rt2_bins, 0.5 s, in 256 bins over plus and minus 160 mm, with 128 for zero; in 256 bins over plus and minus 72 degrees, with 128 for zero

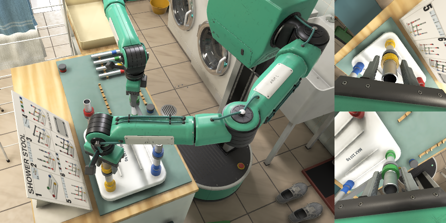R 545 -56 1043, 0 0 -100, -60 -80 0, 48. L 770 153 1042, 0 0 -100, 52 -85 0, 48. Base. Camera 921 592 1906, -41 -48 -78, -82 56 8

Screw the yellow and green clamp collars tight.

0 128 128 128 128 127 233 143 128 128 128 128 128 233 144 128 128 128
